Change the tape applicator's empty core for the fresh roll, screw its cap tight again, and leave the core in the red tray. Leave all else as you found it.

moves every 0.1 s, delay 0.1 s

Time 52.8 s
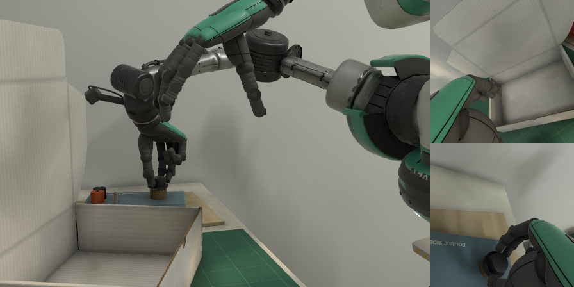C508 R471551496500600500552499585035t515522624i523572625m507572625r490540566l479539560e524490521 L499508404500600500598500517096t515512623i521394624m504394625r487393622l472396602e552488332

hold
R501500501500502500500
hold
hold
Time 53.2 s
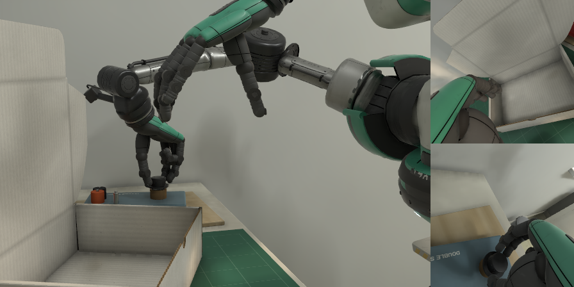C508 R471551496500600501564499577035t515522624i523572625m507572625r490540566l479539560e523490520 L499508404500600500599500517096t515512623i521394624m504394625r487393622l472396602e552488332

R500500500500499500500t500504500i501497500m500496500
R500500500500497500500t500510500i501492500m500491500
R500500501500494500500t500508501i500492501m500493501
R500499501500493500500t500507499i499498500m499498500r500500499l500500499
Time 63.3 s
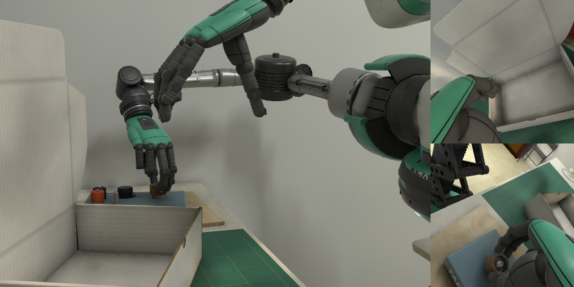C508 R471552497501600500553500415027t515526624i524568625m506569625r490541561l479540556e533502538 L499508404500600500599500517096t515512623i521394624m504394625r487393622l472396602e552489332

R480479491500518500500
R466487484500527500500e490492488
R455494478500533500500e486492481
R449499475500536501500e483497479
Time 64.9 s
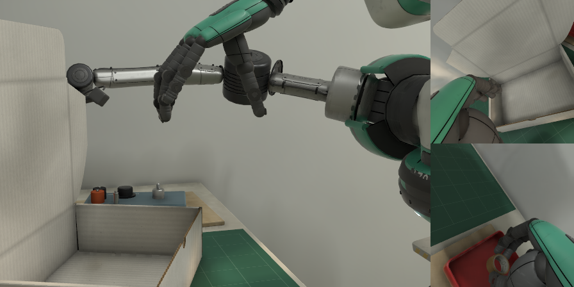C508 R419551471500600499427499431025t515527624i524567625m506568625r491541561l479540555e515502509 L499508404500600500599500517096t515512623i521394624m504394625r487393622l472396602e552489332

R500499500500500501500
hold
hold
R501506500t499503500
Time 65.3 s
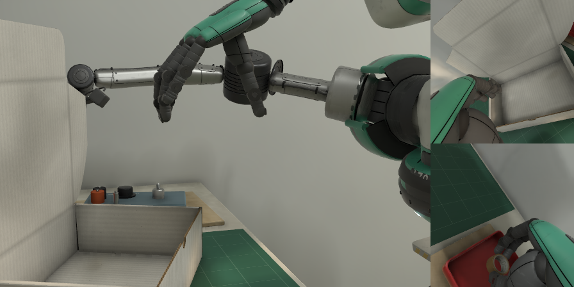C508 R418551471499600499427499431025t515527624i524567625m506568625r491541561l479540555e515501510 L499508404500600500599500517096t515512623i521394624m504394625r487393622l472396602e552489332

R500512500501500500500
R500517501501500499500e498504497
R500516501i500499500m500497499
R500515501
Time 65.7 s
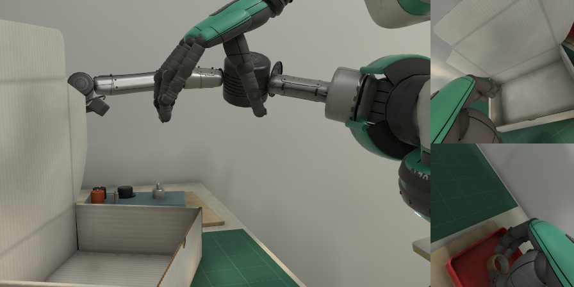C508 R418556471500600500427500431025t515527624i524567625m506568625r491541561l479540555e515503509 L499508404500600500598500517096t515512623i521394624m504394625r487393622l472396602e552489332

R500512500
R500509501l500500501
R500507500t500502500m500498500r499500501
Rt500501500m500499500
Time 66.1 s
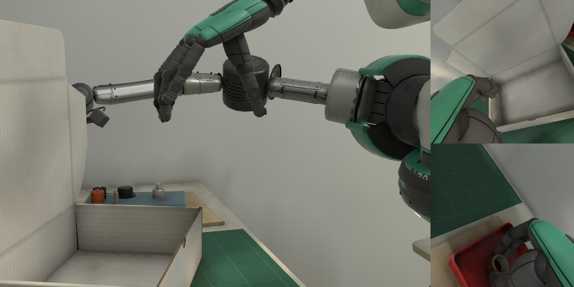C508 R418561471500600500427500431024t515527624i524567625m506567625r490541561l479540555e515505509 L499508404500600500598500517096t515512623i521394624m504394625r487393622l472396602e552489332

Rr500500502l500500501
Rl500500502
hold
Rr500499501
R501500500501501500500t500501500
R501500500501504500500t500499500m500499500r500500499l500500499
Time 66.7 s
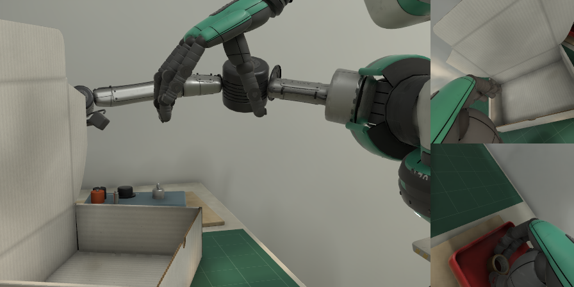C508 R418561471500600500427500431025t515527625i524566625m506567625r490541563l478540558e515505509 L499508404500600500599500517096t515512623i521394624m504394625r487393622l472396602e552489332

R501499500500504500500i500501500m500501500r500501499
R500497500t500498500i500502500m500502500
R499492501500501500500t500498500i500503500m500503500
R500486500t500497500i500504500m500503500
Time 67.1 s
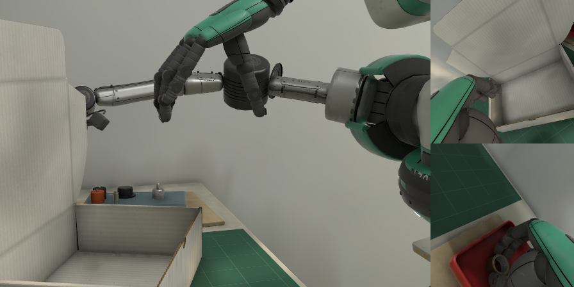C508 R419561471500600500425500434027t515525625i524567625m506568625r490541563l478540557e515504510 L499508404500600500599500517096t515512623i521394624m504394625r487393622l472396602e552489332

R501479505t500492500i500508500m500508500r500500501l500500501
R502474516t500487500i500513500m500513500r500500502
R502476530500503500500t501485500i500515500m500515500l501500502
R502486541500508500500m500510500r500500502
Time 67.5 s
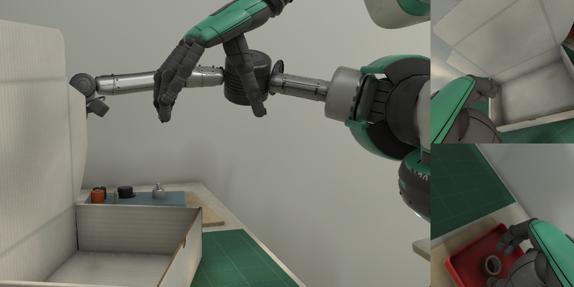C508 R419552475500600501424500435050t514515625i524579625m506580625r490541564l478540558e517500513 L499508404500600500599500517096t515512623i521394624m504394625r487393622l472396602e552489332

R503497542500510500500m500504500r500499501
R503500538500510500500r500499501l500499501
R502500529500508500500
R501499520500505500500
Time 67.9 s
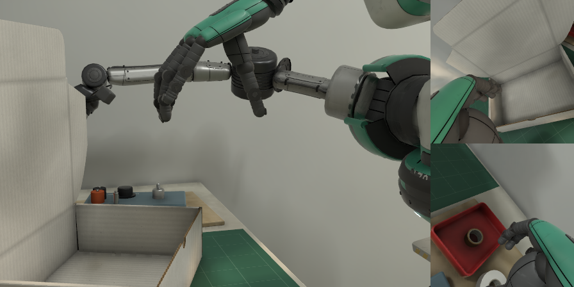C508 R419551489500600500417500444065t515507625i524587625m506587625r490540566l479539559e520500520 L499508404500600500599500517096t515512623i521394624m504394625r487393622l472396602e552489332

R501499512500503500500
hold
hold
hold
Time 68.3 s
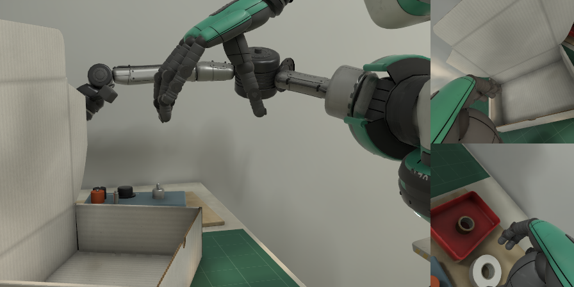C508 R420551495500600500414500448065t515507625i524587625m506587625r490540566l478539560e522500523 L499508404500600500598500517096t515512623i521394624m504394625r487393622l472396602e552489332

R500507502500497500500
R500516504500495500500
R500524504500493500500
R500526503500494500500
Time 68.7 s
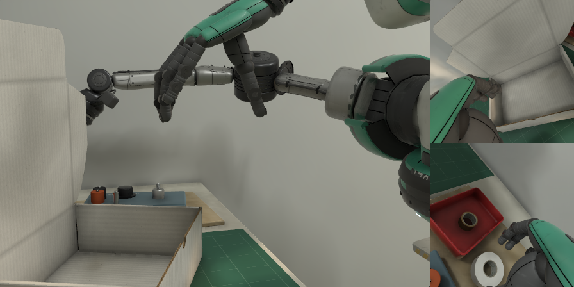C508 R420555496500600500417500445065t515507625i524587625m506587625r490540566l478539560e521502523 L499508404500600500599500517096t515512623i521394624m504394625r487393622l472396602e552489332

R500522501500496500500
R500516500
R501507499
hold
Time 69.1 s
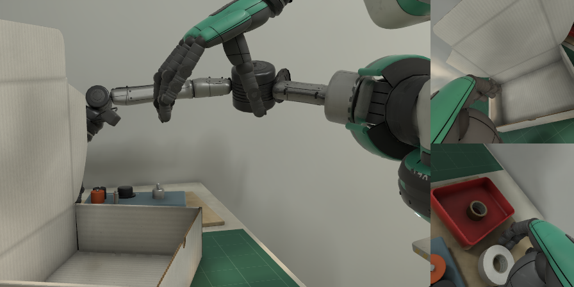C508 R420563496500600500420500441065t515507625i524587625m506587625r490540566l478539560e520507522 L499508404500600500599500517096t515512623i521394624m504394625r487393622l472396602e552489332

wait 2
R500500500t500501500i500497500m500497500
Rt500507500i500494500m500492500
Rt500510500m500495500
Ri500495500m500495500
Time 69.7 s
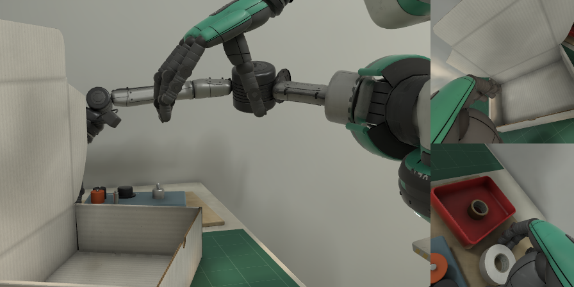C508 R420563497500600500419500441057t515511625i524583625m506582626r490540566l478539560e520507522 L499508404500600500599500517096t515512623i521394624m504394625r487393622l472396602e552489332

Rt500497499i500495500m500499499
Rt500501499i500499500m500498499
Rt500507499i500498500m500497499r500500498l500501498
Rt501513499i499498500m500495499r500500497l501500497
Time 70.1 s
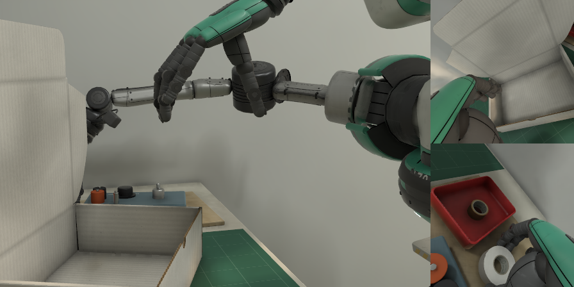C508 R420563497500600500419500441054t515510624i524579625m506580625r490540566l478539560e520507522 L499508404500600500599500517096t515512623i521394624m504394625r487393622l472396602e552489332

R500499500i499496499r500500497l501501497
R500498500t500512499i499494499m500493499r500500497l501501497
R500496500m500492499r500500497
R500492500r500500497l500500498
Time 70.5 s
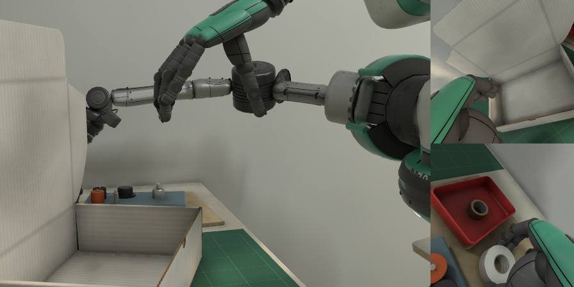C508 R420563497500600500419500441052t516513624i523580625m506580625r490540562l479540556e520507522 L499508404500600500599500517096t515512623i521394624m504394625r487393622l472396602e552489332

R500487500500499500500i500495500m500493499r500500497l500500498e500492497
R501476500500494500500
R504466500500489500500r500501498l500501498
R518463500500484500500
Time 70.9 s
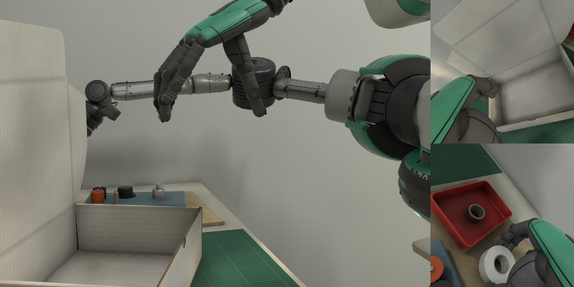C508 R420556497500600500423500437051t515513624i524579625m506580625r491540559l479540553e520504521 L499508404500600500599500517096t515512623i521394624m504394625r487393622l472396602e552489332

R534467500500481500500
R550479502500479500500t501512499r499501499l500501499e530488541
R558491502500479500500e534494544
R561499501500479499500e536502540
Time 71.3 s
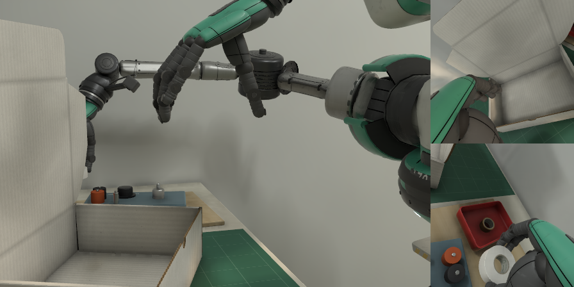C508 R431546497499600501438500421051t515513624i524579625m506580625r490541557l478541552e526500529 L499508404500600500599500517096t515512623i521394624m504394625r487393622l472396602e552489332

R559500500500480499500r500501499e533506534
R552500500500482499500e529508527
R543499500499485499500e524507520
R532500500499489499500e516506513
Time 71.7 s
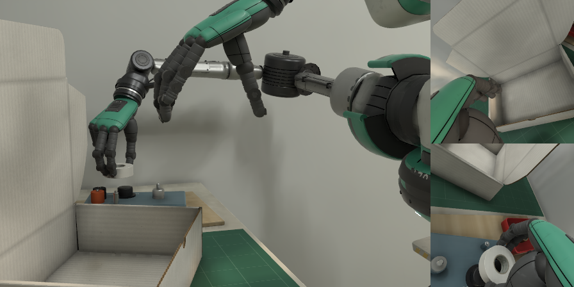C508 R453545497499600501462500408051t516513624i524579625m506580625r490542556l478542551e540502544 L499508404500600500599500517096t515512623i521394624m504394625r487393622l472396602e552489332

R522500500500492499500e511504508
R512501500e506502504
hold
hold
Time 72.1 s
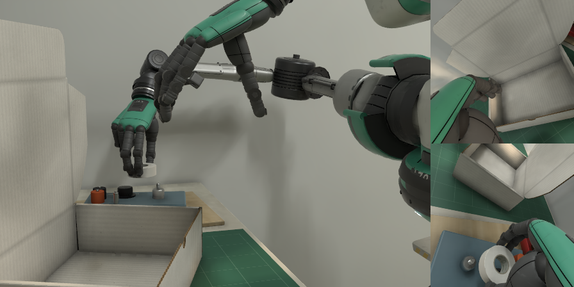C508 R463545497499600500473500404051t516513624i524579625m506580625r490542556l478542551e545503548 L499508404500600500598500517096t515512623i521394624m504394625r487393622l472396602e552489332

hold
R508500499
R516502497
R520505497
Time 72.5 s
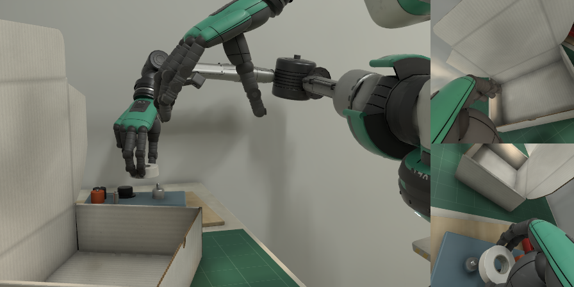C508 R466546497500600500473500404051t516513624i524579625m506580625r490542556l478542551e547504550 L499508404500600500599500517096t515512623i521394624m504394625r487393622l472396602e552489332

R519509498499500499500
R512514499
R505518499
R501518500
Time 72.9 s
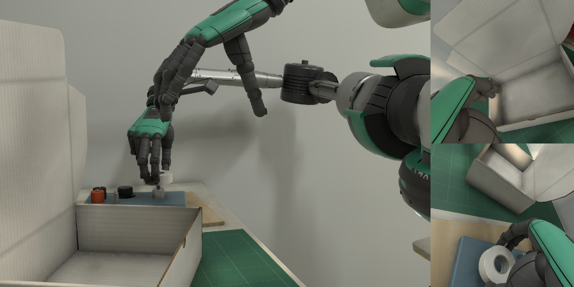C508 R471551496501600499473500404051t516513624i524579625m506580625r490542556l478542551e551507552 L499508404500600500599500517096t515512623i521394624m504394625r487393622l472396602e552489332

R500515500
R501511500
R501508500
R500504500
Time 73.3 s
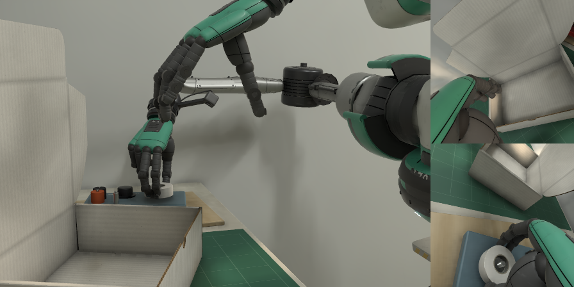C508 R471556496501600499473500404051t516513624i524579625m506580625r490542556l478542551e551508552 L499508404500600500599500517096t515512623i521394624m504394625r487393622l472396602e552489332

R500502500
hold
hold
hold
R500499500501497501500t500506500i500497500m500496500
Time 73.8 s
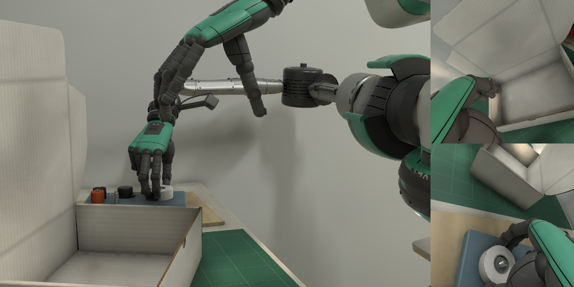C508 R471557496501600499473500404051t516513624i524579625m506580625r490542556l478542551e551509552 L499508404500600500599500517096t515512623i521394624m504394625r487393622l472396602e552489332

R500499499501495501500t501500500i500499500m500499500
R501498499t500499500i500501500m500501500
R501496500t500499500i500502500m500502500
R500488501500499501500t500499500i500503500m500503500
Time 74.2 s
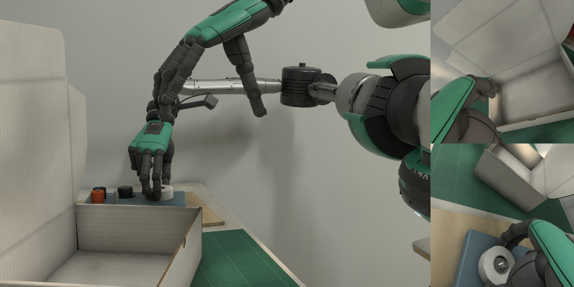C508 R471556496500600500477500403055t516511624i524580625m506581625r490542556l478542551e550508552 L499508404500600500599500517096t515512623i521394624m504394625r487393622l472396602e552489332

R498480501500496500500t500498500i500503500m500503500
R487475504500483500500t500496500i500505500m500504500r500500503l500498502e477485483
R475476507501468499500r500499504l500499502e456479468
R466484508500463500500t499498500r500497504l501498505e445481456
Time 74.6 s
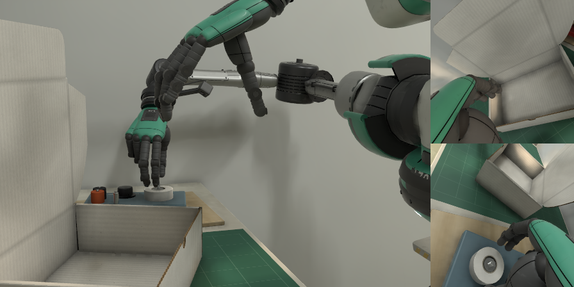C508 R467547498499600501499501400063t516508624i524586625m506586625r490542559l478541553e542503546 L499508404500600500599500517096t515512623i521394624m504394625r487393622l472396602e552488332

R465494507500466499500r500499505l500500504
R472499507500474500500r500500504l500499502
R481500505500482500500r500501503l500500502
R491500503501491500500r500500502
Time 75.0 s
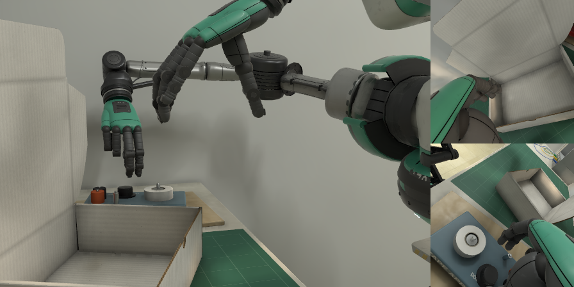C508 R455546500500600500536500407064t515507624i524586625m506586625r490541564l478540557e524502528 L499508404500600500598500517096t515512623i521394624m504394625r487393622l472396602e552489332

Rr500500502
Rl500500501
hold
Rl501500501
R500504500t500506500i500494500m500494500l501499501
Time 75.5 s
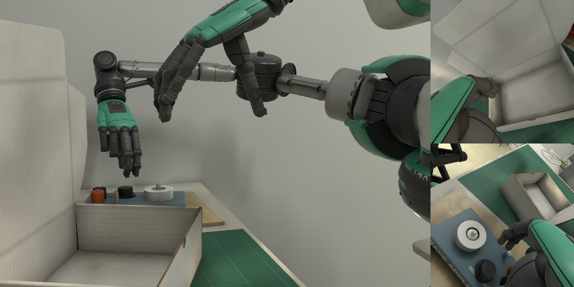C508 R454546501500600501539501408064t515507624i524586625m506586625r490541566l478540558e523502526 L499508404500600500599500517096t515512623i521394624m504394625r487393622l472396602e552489332

R500510500t500511500i500489500m500489500
R499517500499500500500t500512500i500488500m500488500
R499522500t500502500i499499500m500499500
R499522500t500506499i499497499m500497499r500500498l500500499
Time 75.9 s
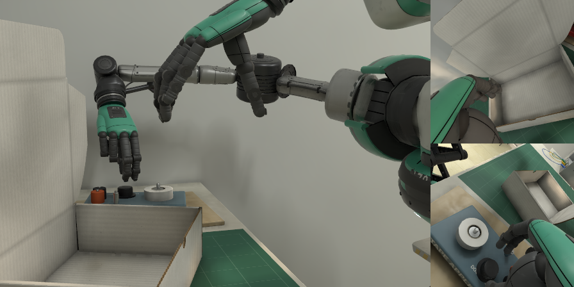C508 R454550500500600500538500408042t515518624i524575625m506575626r490541566l479539559e523505526 L499508404500600500599500517096t515512623i521394624m504394625r487393622l472396602e552489332

R499518500t500502500i500498500m500498500r500499500l500500501
R499510500t500499500i501500500m500499500r500500501l500500501
R500505500t500503500i500498500m500498500r500500501l500501500
Rt500502500i500499500m500499500l500501500
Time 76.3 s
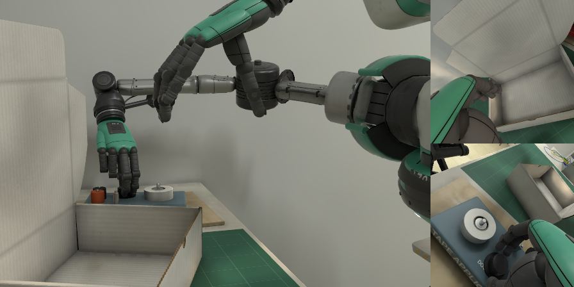C508 R453557500500600500538500408041t515519624i524575625m506574625r490540566l479539560e522507526 L499508404500600500598500517096t515512623i521394624m504394625r487393622l472396602e552489332

Rt500503500m500498500
R500499500t500500501m501500500
Rt500502500i500498500m500497500l500499500
Rt500507500i500492500m500492500
Rt500511500i500488500m500489500
